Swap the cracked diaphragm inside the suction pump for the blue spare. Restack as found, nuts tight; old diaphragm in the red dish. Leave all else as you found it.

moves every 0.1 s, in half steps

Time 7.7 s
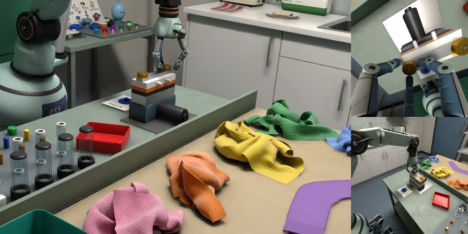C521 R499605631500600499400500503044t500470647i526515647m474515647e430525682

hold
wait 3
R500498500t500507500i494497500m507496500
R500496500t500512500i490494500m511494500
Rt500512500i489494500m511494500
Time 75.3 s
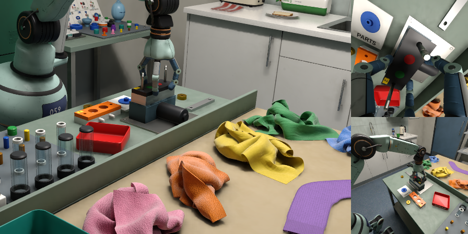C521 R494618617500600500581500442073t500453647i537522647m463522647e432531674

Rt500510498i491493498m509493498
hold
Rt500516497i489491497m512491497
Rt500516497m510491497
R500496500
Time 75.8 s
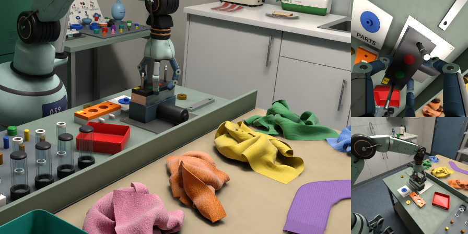C521 R494618617500600500581500442065t500454647i532521646m469520646e432531674

R500488500t500515498i493491498m506491498
R500470500i494490498m506490498
R500452500
R500444500
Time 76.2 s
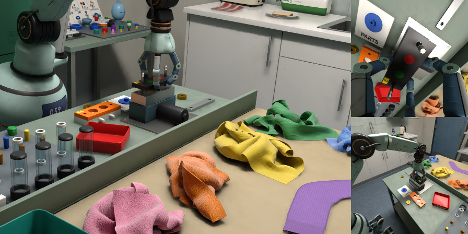C521 R494612617500600500581500442065t500453647i531520646m469520646e431530675

R498446501i495490498m505489498
R500444500
R496446500
R481462496i496489498m504489498
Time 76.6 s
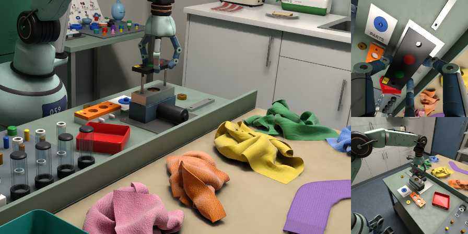C521 R493600617500600500581500442065t500453647i531520646m468520646e430528676

R463482493
R439502487
R418522482
R414540481t500516497i497489498m503489498
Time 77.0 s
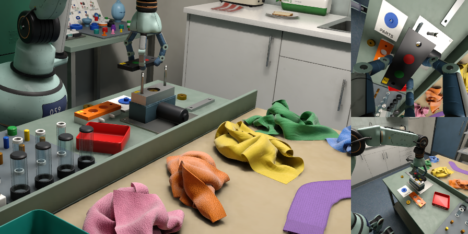C521 R481600614500600500581500442065t500453647i532520646m468519646e423523678

R418552482
R425560483
R430564484
R432572485
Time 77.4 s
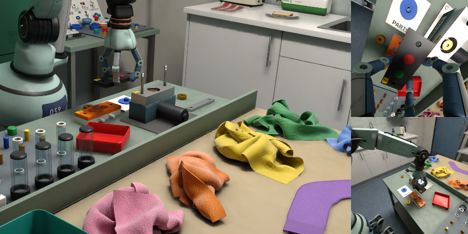C521 R464613611500600500581500442065t500452647i532519646m468519646e418520678

R440576488
R456572491
R472566494
R486548497
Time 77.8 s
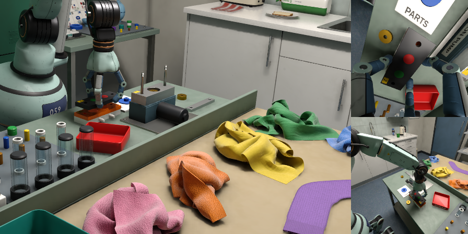C521 R454628609500600500581500442065t500452647i532519646m468519646e417522674

R496528500
R500512500
hold
hold
R500500500500500500500
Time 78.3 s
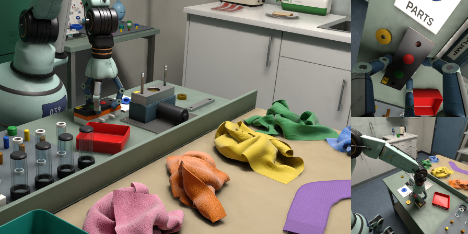C521 R453633608500600500581500442065t500452647i532519645m468518646e418523673

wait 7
R500502500t500512498i497495499m503495499
R500506500t500503500i500498500m501498500
Rt500499500i501501500m499501500
R501502502t500497500i503502500m497502500
